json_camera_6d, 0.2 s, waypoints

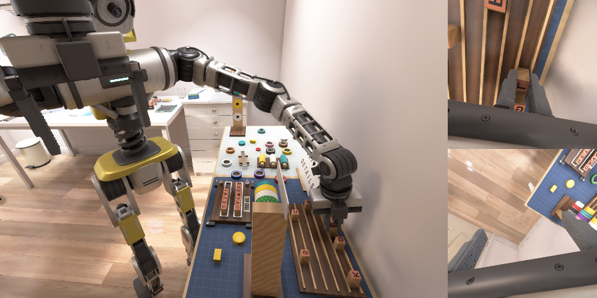R -174 -27 294, 5 86 51, 78 -36 52, 110. L 298 212 562, 20 85 48, 97 -12 -20, 17. Base. Camera 526, -5 -86 -51
{"right": {"position": [-0.174, -0.027, 0.294], "rotation": [-0.628, -0.366, 0.687, 0.776, -0.356, 0.520], "gripper": 0.110}, "left": {"position": [0.298, 0.212, 0.562], "rotation": [0.117, -0.509, 0.853, 0.972, -0.116, -0.203], "gripper": 0.017}, "base": [0.000, 0.000, 0.000]}

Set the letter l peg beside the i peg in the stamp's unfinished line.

{"right": {"position": [-0.174, -0.027, 0.294], "rotation": [-0.628, -0.367, 0.687, 0.776, -0.356, 0.520], "gripper": 0.110}, "left": {"position": [0.298, 0.206, 0.559], "rotation": [0.117, -0.509, 0.853, 0.972, -0.117, -0.203], "gripper": 0.000}, "base": [0.000, 0.000, 0.000]}
